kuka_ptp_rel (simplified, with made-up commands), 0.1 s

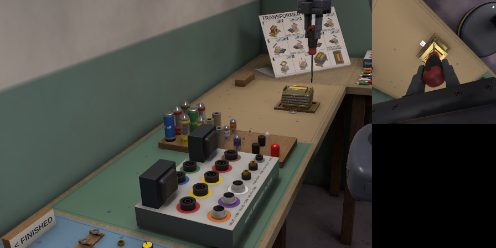R joints 57 47 49 0 86 66, 372 -478 1056, -2 2 -100, -84 54 3, 33. Torso joints 516. Base. Camera 98 1006 1329, 44 -82 -37, -89 -45 -7

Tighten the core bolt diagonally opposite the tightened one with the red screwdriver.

PTP_REL {A1 -0.23, A2 0.08, A3 -0.12, A4 -0.19, A5 -0.21, A6 -12.33}
GRIP(23.4)
